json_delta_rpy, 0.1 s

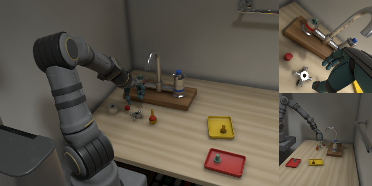R 479 88 99, 0 0 -100, 95 -32 0, 40, tips 13 13 104, 18 66 105, 3 66 105. Base. Camera -385 -404 763, 74 40 -54, 43 -90 -8

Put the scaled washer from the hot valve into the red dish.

{"arm": {"position": {"x": 12.7, "y": 18.3, "z": 1.6}, "rotation": {"roll": 0.0, "pitch": 0.0, "yaw": -0.3}}}
